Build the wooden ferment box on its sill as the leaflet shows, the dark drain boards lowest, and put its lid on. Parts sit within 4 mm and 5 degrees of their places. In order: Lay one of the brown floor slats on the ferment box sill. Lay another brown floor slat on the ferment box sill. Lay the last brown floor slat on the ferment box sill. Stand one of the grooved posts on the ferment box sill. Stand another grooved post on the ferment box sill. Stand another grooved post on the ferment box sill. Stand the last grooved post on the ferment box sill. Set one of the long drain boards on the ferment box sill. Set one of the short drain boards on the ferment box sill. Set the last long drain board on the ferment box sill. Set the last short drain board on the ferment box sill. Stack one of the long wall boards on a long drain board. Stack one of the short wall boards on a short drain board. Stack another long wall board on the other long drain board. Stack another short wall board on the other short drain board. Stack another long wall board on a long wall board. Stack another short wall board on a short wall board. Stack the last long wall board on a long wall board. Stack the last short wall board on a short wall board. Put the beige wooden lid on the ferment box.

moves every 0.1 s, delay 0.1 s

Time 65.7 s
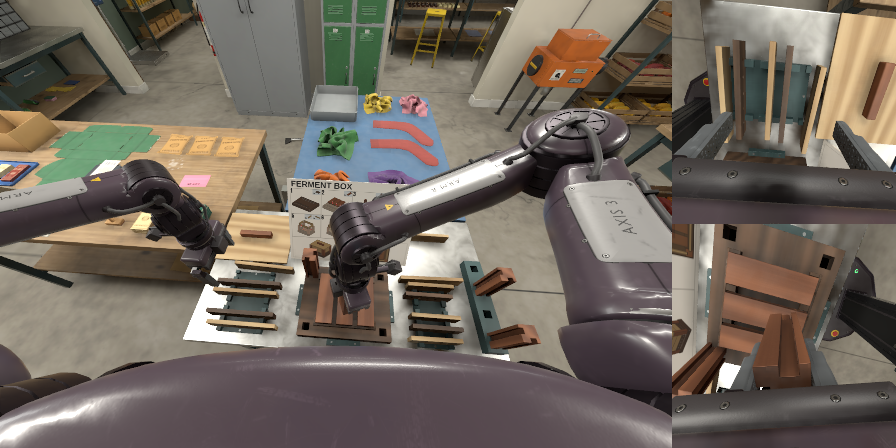C555 R508647291500600500524500403040e576549308 L426644314500600500507500600110e379547265 E500555

R447498480500518500500e440497502
R455499484500515501500e452501497
R466506487500511501500e465509496
R476513490500508501500
R487517495500505501500
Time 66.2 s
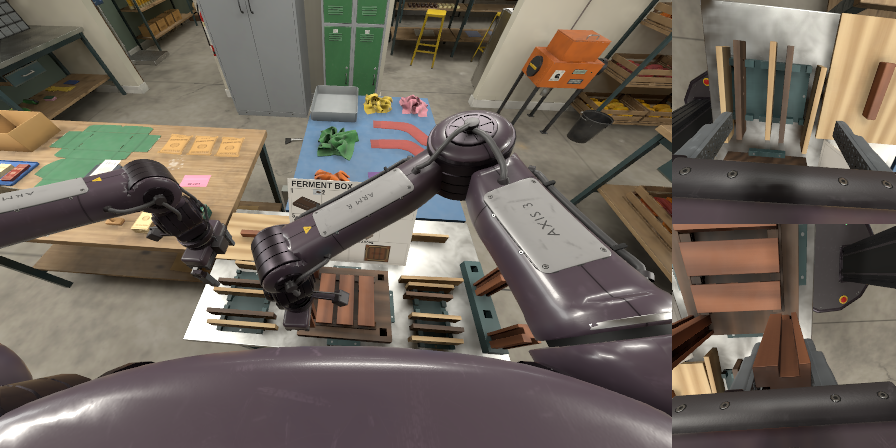C555 R483649283500600500496500400040e547550309 L427644315500600500507500600110e379548266 E500555

R496517498
R500510499
R501502499
hold
hold
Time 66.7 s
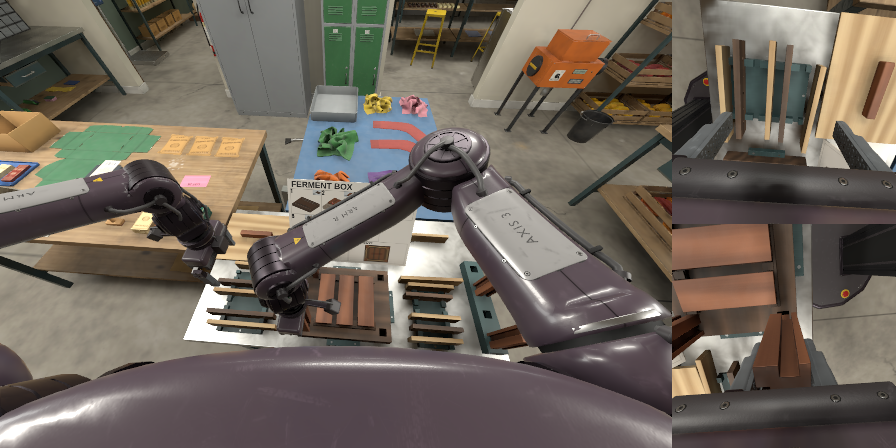C555 R480655282500600500493499400040e542555308 L426644314500600500507500600110e379547266 E500555

hold
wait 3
R502499499
R503499499
hold
hold
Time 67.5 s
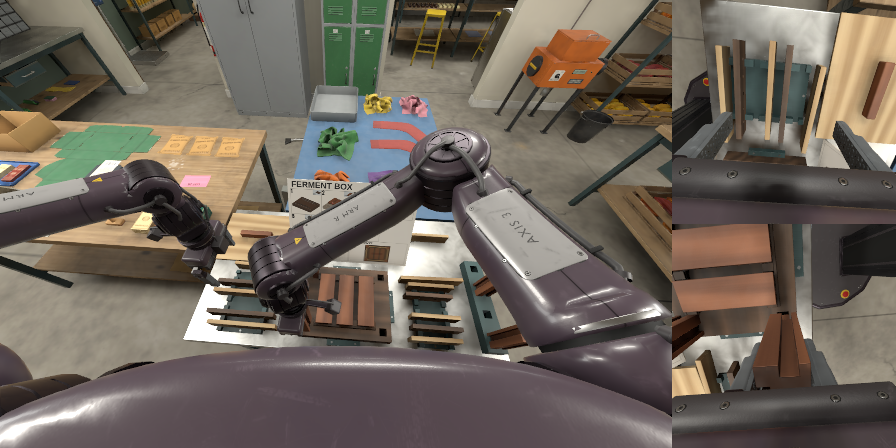C555 R480655282500600500493500400040e542555308 L426644315500600500507500600110e379548266 E500555

hold
R501502499501500500500
R502505499
R502508498
R501511498
R501513499
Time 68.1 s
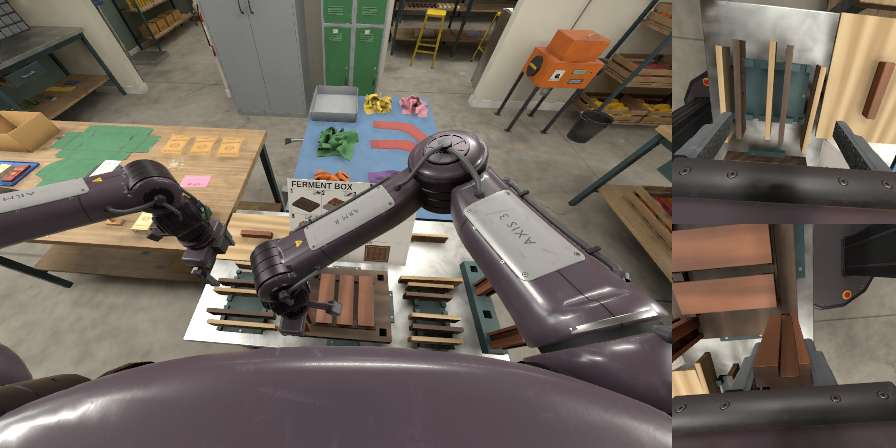C555 R481657282500600500493500400040e542557308 L426644315500600500507500600110e379548266 E500555

R501514499
R501512499
R501510499500500500510
hold
hold
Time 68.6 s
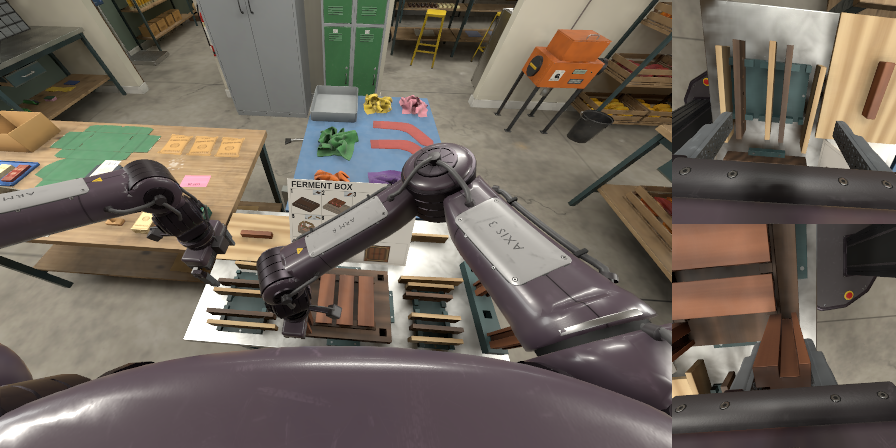C555 R481664282500600500493500400040e541561307 L426644315500600500507500600110e379548266 E500555

R501500499
hold
hold
hold
R501491499
R501481499e500488501
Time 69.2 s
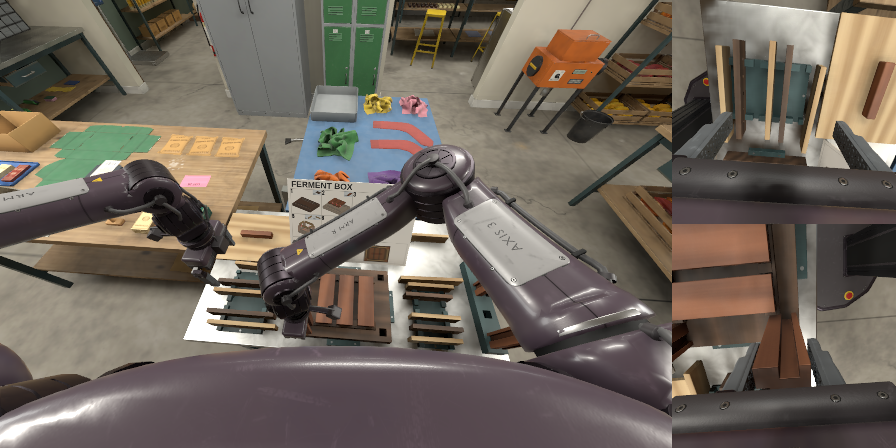C555 R481665282500600500493500400050e541561307 L426644315500600500507500600110e379548266 E500555

R502466499e502478502
R505454500500499500500
R516453503500496500500e517464503
R528459505500492500500e527457502
R543473508500487500500
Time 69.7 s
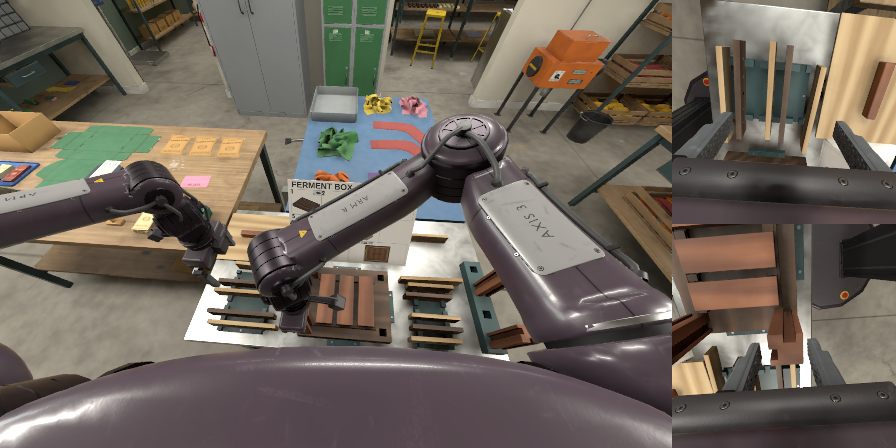C555 R484646283500600500496500400050e546548309 L426645315500600500507500600110e379548266 E500555

R555487511500484499500
R560497512500482499500
R560502512500481500504e559489490
R561503512500481500500
R560503512500482500500
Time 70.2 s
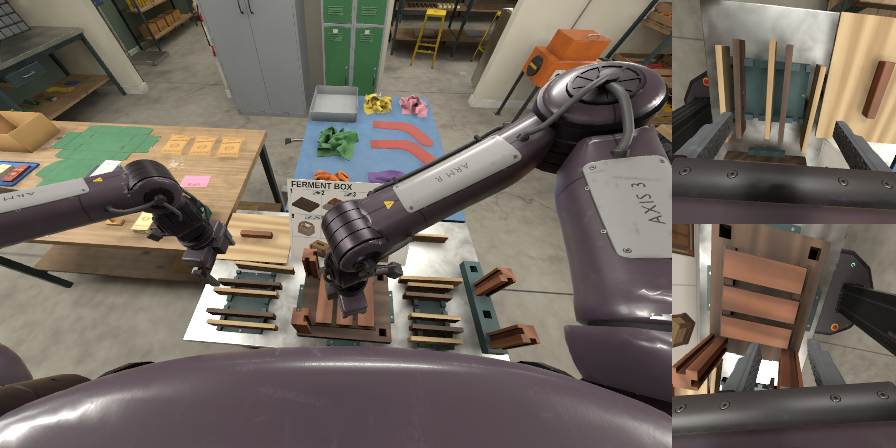C555 R512639289500600501526501404050e575536307 L426644315500600500507500600110e379548265 E500555

R560503512500482499500
R560503512500481499500
R561503511500481500500e563514455
R562503508500481500500e560523447
R563504502500480499500
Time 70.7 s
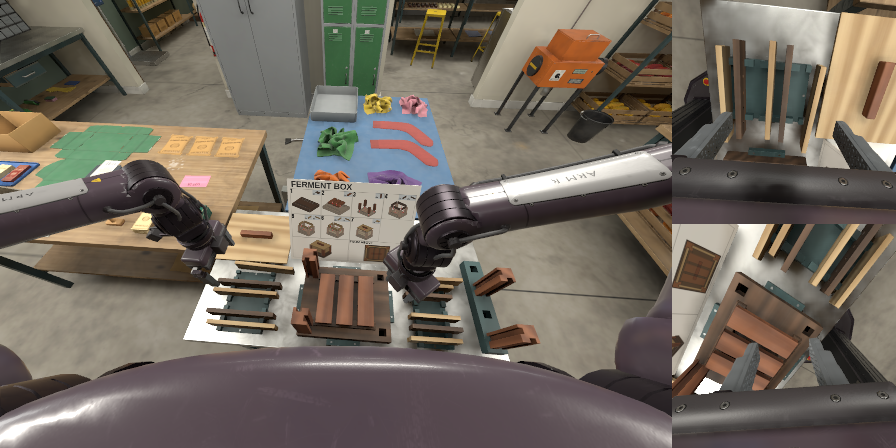C555 R545641297499600500558501419054e611537288 L426644315500600500507500600110e379548265 E500555

R562504497501479499500
R560503492500480500500e534523432
R560503486500480500500e526528426
R558504479500480499500
R556503475501480499500e506520428
